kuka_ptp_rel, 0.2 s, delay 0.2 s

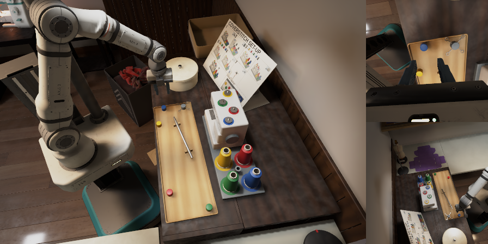R joints -94 20 116 0 44 -55, 25 456 1008, 0 0 -100, 50 87 1, 42. Torso joints 537. Base. Camera 721 135 1762, -52 31 -80, 57 82 -5

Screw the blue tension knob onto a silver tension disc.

PTP_REL {A1 -0.07, A2 3.44, A3 0.79, A4 -0.01, A5 -4.17, A6 -0.94}
